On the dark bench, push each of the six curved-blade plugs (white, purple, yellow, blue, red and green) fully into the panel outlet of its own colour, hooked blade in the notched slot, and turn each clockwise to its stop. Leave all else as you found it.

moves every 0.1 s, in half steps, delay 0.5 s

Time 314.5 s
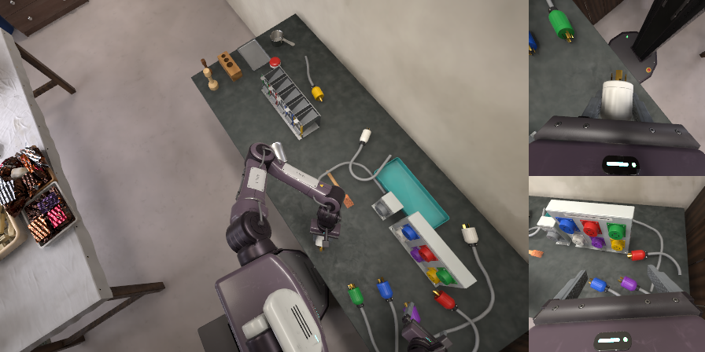C571 R603782209546575548572500431110e537732107 L523812275493594467402500521049e469734339

L496498499
hold
hold
L499476497504498499500e511486506
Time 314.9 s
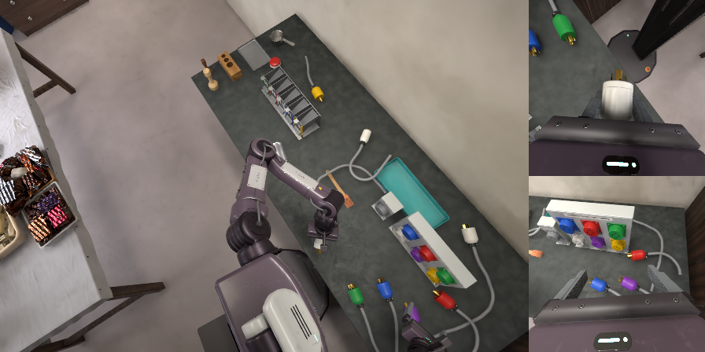C571 R603782209546575548572500431110e537732107 L521808274494595469402500519049e470729341

L499448496507496498500e520470511
L501420492509492499500e530450518
L499402489508490501500e541434518
L502394486508488501500e548424514
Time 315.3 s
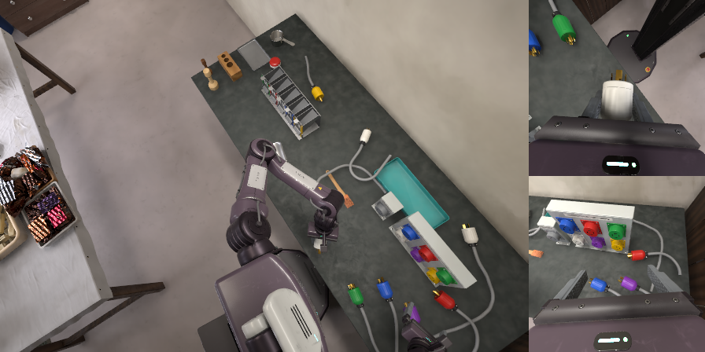C571 R603782209546575548572500431110e537732107 L521808273494595469402500519049e470729341

L507394485509486499500e550416508
L515394486509484499500e554408501
L522394484508482501500e552400494
Re504500501 L529396482506480502500e542396487
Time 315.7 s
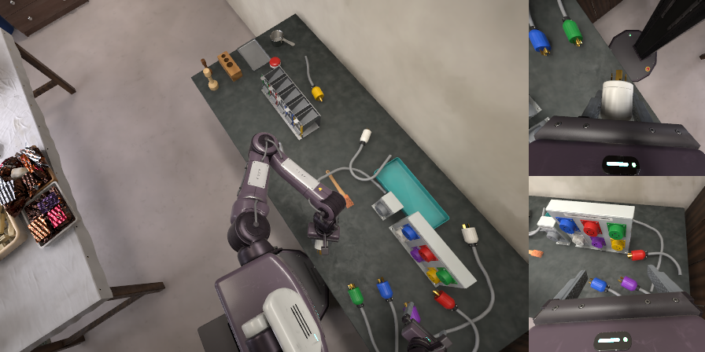C571 R603782209546575548572500431110e537732107 L521798272496596472401500515049e473723343

L534398480504480501500e535392478
L540400480504478499500e526390473
L542406480504474499500e514396469
L547414484503470499500e506404462
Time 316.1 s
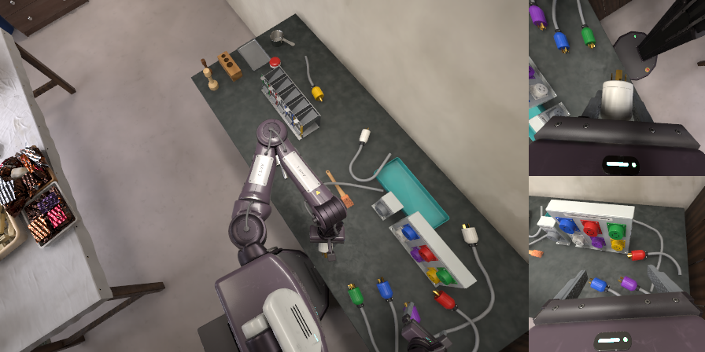C571 R603782209546575548572500431110e537732107 L524772269500598478400501503049e483705345

L551426487503466499500e502414463
L548446495501464498500e506444470
L546466500501464496500e513474481
L542486506501464496500e518492489
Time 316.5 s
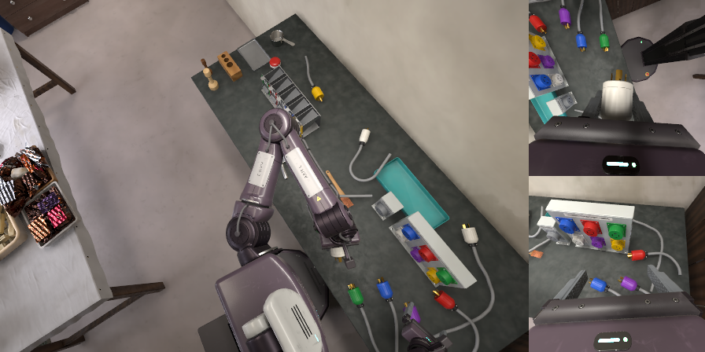C571 R603782209546575548572500431110e537732107 L533750265503598481401501486049e490681341

L539500509499464496500e517500493
L536510512499464496500e518506497
L534516513499464496500e518508497
L531524514499464496500e518510497
